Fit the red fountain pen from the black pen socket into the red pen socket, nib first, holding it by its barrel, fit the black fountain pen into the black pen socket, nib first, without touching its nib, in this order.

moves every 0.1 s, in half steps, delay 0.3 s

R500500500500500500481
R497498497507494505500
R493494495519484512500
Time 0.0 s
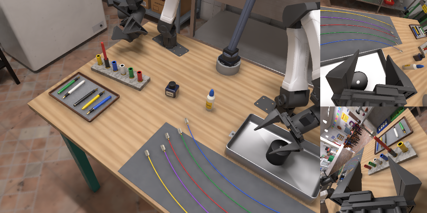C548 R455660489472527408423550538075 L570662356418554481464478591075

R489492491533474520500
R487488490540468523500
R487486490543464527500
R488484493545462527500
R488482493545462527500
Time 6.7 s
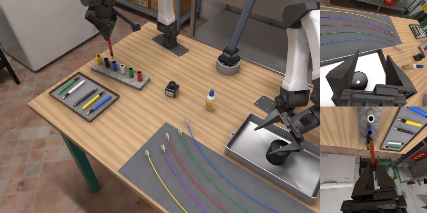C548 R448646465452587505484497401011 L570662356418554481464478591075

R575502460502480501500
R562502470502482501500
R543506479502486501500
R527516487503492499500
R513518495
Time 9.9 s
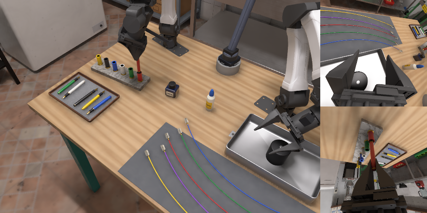C548 R475658449451587492509496401011 L570662356418554481464478591075

R497510501
R497510501
R497508501
hold
hold
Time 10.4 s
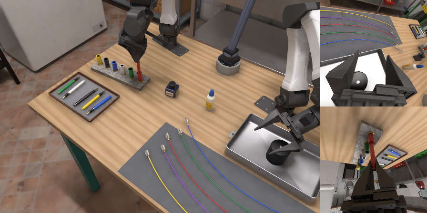C548 R475661449451587492509496400011 L570662356418554481464478591075

R498506499502500501519
hold
hold
R498502499499500502500
R488494497502496501500
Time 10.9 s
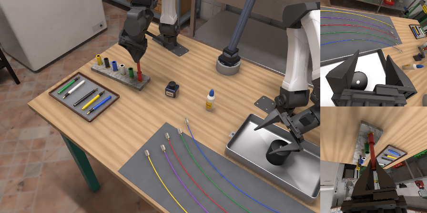C548 R475661449451587492509496401013 L570662356418554481464478591075

R472476490504490500500
R446472478507478499500
R422486468508470497500
R404502460508464497500
R396510454506462496500
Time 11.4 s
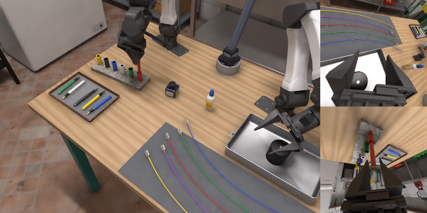C548 R473660448451587492512497401030 L570662356418554481464478591075

R390516452505462498500
R392522448503464497500
R396528448499464497500
R401536446498462499500
R406542446497460501500
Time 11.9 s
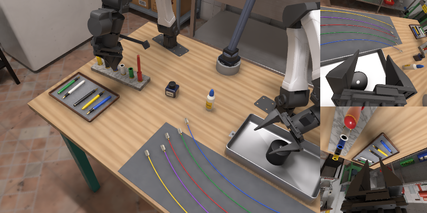C548 R451660439456589484539502408030 L570662356418554481464478591075

R409550447498458504500
R418552453498460506500
R425552462499464508500
R441550475500472506500
R462552486500480504500
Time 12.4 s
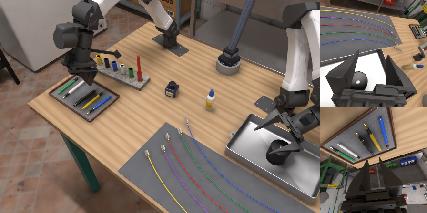C548 R428668426463588470565501424030 L570662356418554481464478591075

R481542494
R491526496499496502500
hold
hold
R500504500
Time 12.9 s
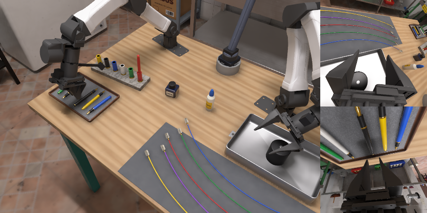C548 R416680421466586463579504439030 L570662356418554481464478591075

hold
hold
R497516501500500500500
R495528502500502500500
R497534503
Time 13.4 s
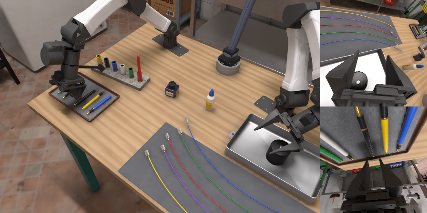C548 R416681421466586462579505439030 L570662356418554481464478591075

R497532503500502500500
R497528501
R498522499
R498514499
hold
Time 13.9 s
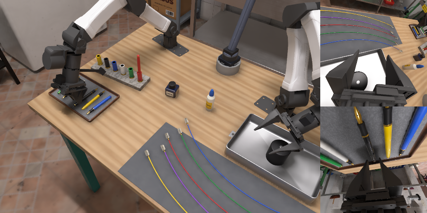C548 R416686422466586463578505438030 L570662356418554481464478591075

hold
R498506499500502500470 L500500500500500500475
hold
hold
hold
R497492501 L497490501496502498500
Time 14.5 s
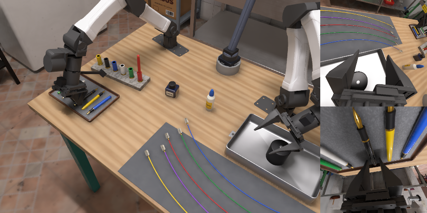C548 R416688421466586463578505438028 L570662356418554481464478591073

R498468499 L494470504488506497500
R510444498500498500500 L485458509476514494500
R529426499500490500500 L473462517463522489500
R552416500500480500500 L464470524454528485500
R573414496498472499500 L458476528450530486500
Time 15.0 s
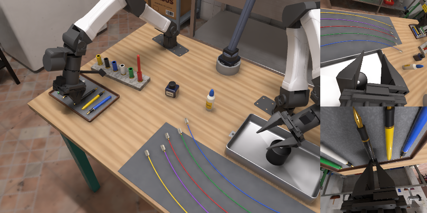C548 R415686421466586463578505438011 L569659356418554481465480592050

R586414497498470499500 L455478531448532485500
R595412501498470499500 L452480532445532486500
R599414507498470499500 L450482538445532486500
R600418509498470499500 L446484542444532488500
R599424511497470501500 L440486546444534490500
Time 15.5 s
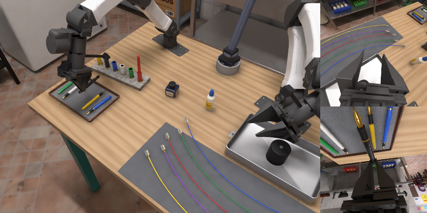C548 R428668420472586457587504451011 L561652362419555479486517598050

R601424512496472500500 L434484548444534494500
R601426512495472502500 L429480555444532498500
R602428510493472501500 L425474566445530503500
R603430513492472503500 L419470575448528506500
R601430512492472503500 L417466585450526510500
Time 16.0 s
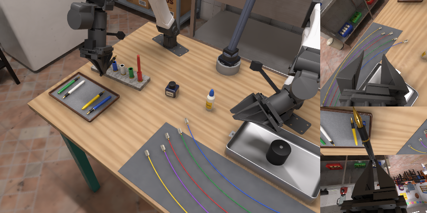C548 R451649422483585450596503472011 L548648372418552478514557581050

R594436513492472503500 L420468588456522512500
R587442515492474503500 L424470594459518515500
R579448518492476503500 L427470597463516517500
R570456518493480501500 L429470598463514517500
R552468515495484502500 L432468600464512518500
